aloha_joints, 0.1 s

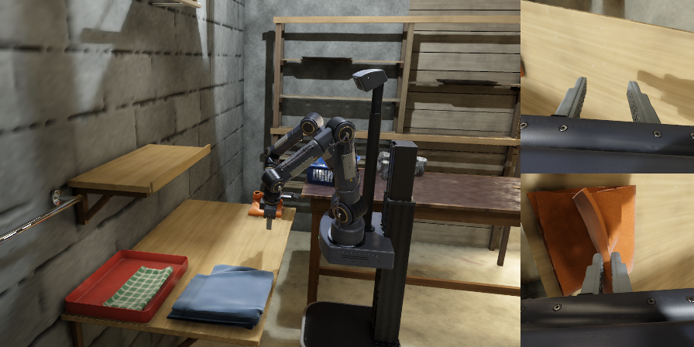R joints -32 41 -62 100 50 75 -48, 453 -189 91, -1 55 -83, -2 83 55, 10. L joints -39 14 -68 111 22 63 -36, 379 275 131, 10 -42 -90, -2 91 -42, 50. Torso joints 417. Base. Camera 172 1816 770, 15 -95 -27, -99 -17 2
[-0.682, 0.240, -1.178, 1.935, 0.384, 1.093, -0.633, 0.46, -0.562, 0.713, -1.089, 1.741, 0.869, 1.305, -0.830, 0.09, 0.417, 0.000, 0.000, 0.000]

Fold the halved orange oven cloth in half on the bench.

[-0.682, 0.240, -1.178, 1.935, 0.384, 1.093, -0.633, 0.46, -0.540, 0.721, -1.079, 1.735, 0.873, 1.311, -0.841, 0.05, 0.417, 0.000, 0.000, 0.000]
